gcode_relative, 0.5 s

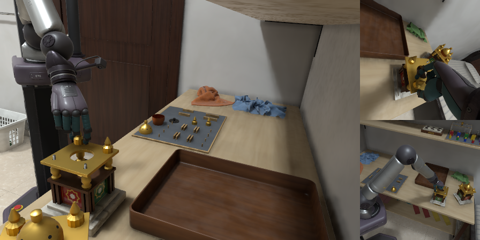R 641 7 173, 0 0 -100, 100 0 0, 12, tips 3 28 123, 27 65 125, 6 45 66, -10 42 60, -22 40 54. Camera 1263 -113 472, -77 52 -37, 54 84 8

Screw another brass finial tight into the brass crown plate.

G91 G1 X0.0 Y-0.1 Z0.0 A0.0 B0.0 C0.0 S0.0
M100 (thumb) 13.1 11.4 -0.7
M100 (index) -6.8 -12.2 -2.9
M100 (middle) 0.0 0.0 1.2
M100 (ring) 0.0 -0.1 1.2
M100 (little) -0.3 0.1 1.0
